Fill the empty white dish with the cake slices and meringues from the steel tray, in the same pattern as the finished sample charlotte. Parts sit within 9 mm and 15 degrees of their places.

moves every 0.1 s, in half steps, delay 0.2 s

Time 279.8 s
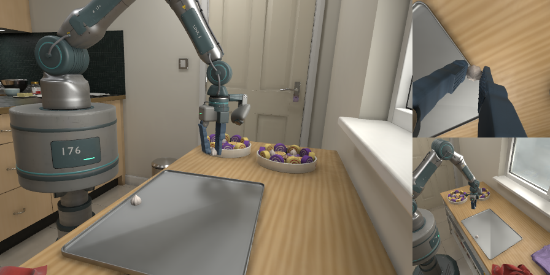C513 R509566465499600499589501545024e452425472

R541498623501478499500
R543498624501480499500
R544498623501478499500
R544496623501478499500
R543498622501478499500
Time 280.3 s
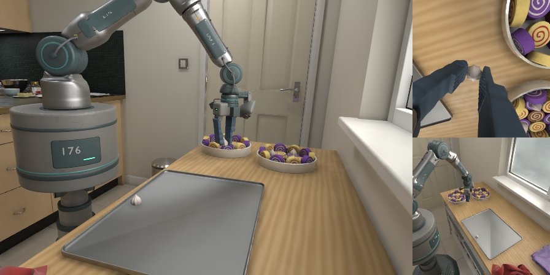C513 R521566497499600499579501562024e457431490

R543500622503478500500
R541502620503478500500
R536504606501482499500
R528504585501486499500
R520502559501490499500
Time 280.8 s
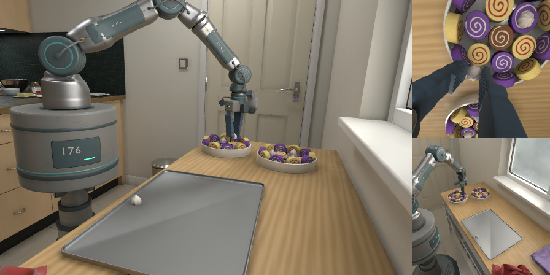C513 R531567527499600499566501575024e461442507

R513500538501492499500
R504498518
hold
R499496501
hold
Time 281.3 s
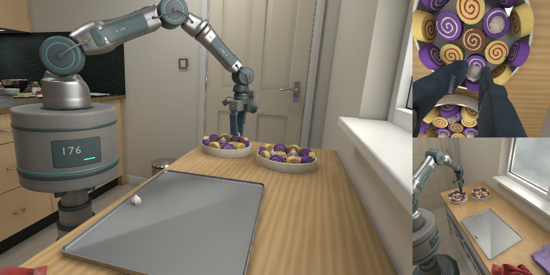C513 R535568536499600499561501579024e462447512

R497500500
R501512496
R507524493
R506534494
R501536499
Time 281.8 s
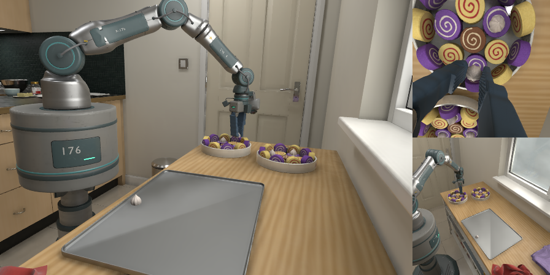C513 R536571536499600500561501579024e463449511

R497530500
R497520500
R497510500
R497504500
R497502500
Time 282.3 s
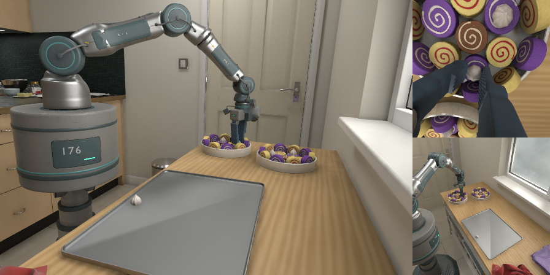C513 R536578535499600500561501579024e465454512

R497500500500500500507
hold
hold
hold
hold
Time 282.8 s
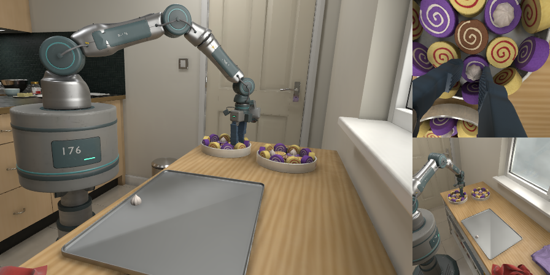C513 R536579535499600500561501579031e465455512

hold
R497494503
R499488504
R500462503
R497438500
R493438493
R486460483500498500500
R476478465500496500500
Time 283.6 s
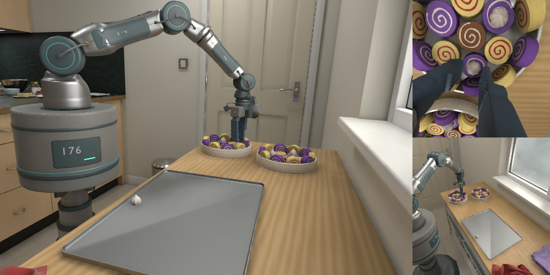C513 R536571536499600500561501579031e463448511

R462486445500494500500
R443492418500492500500
R431496397500490500503
R425496386500490500500
R422496386499490501500
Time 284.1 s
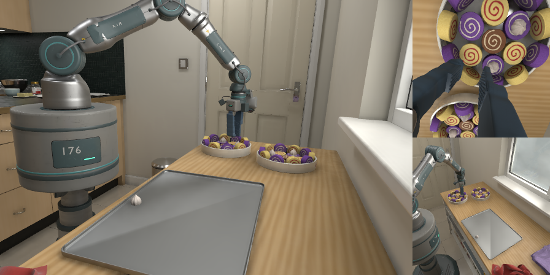C513 R527567521500600500557500582031e458436502

R422498386499490501500
R422498386499490501500
R423498384499490501500
R425498386499488501500
R423498384499488501500
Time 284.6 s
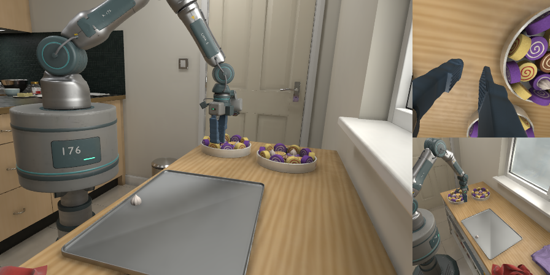C513 R508566491500600501549499587032e451423485

R422498386499490501500
R422498386497490500500
R423498387497490500500
R425496386499488501500
R423498384499488501500
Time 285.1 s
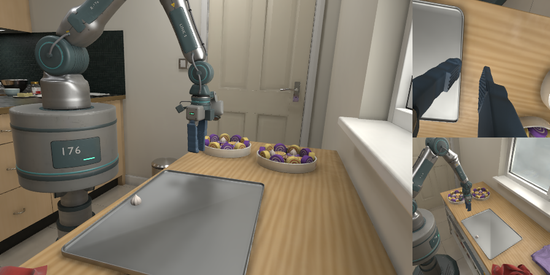C513 R489566462500600501540499591034e443417467

R423498384499490501500
R423500384497490503500
R423504384497490503500
R425508386497490500500
R433512400497490500500
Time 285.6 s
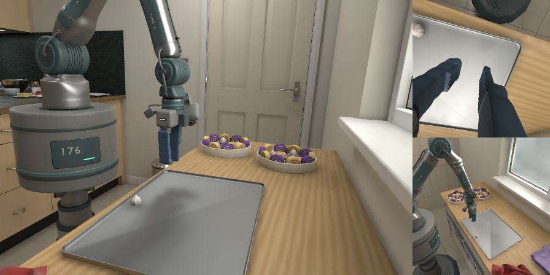C513 R470567432499600501531499595034e434415448

R445512417499492501500
R462508442499494501500
R476504462
R487502482
R496500493
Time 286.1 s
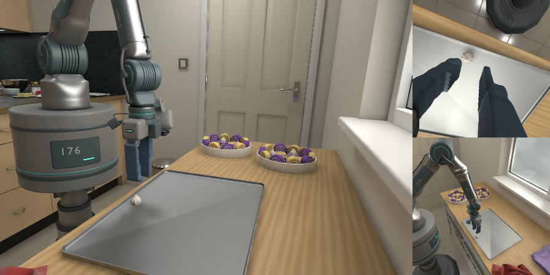C513 R456569411500600501524499597034e427417435

hold
hold
hold
hold
hold
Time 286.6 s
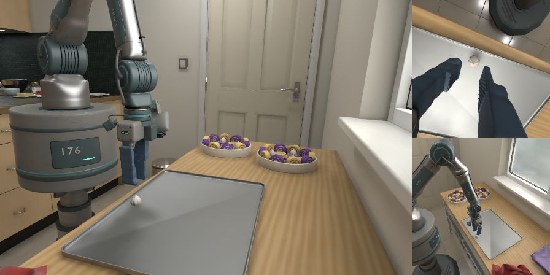C513 R455570409499600501524500597034e427418434

R499498501
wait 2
R500516500
R500536500
R500552500
R500552500
R497540497
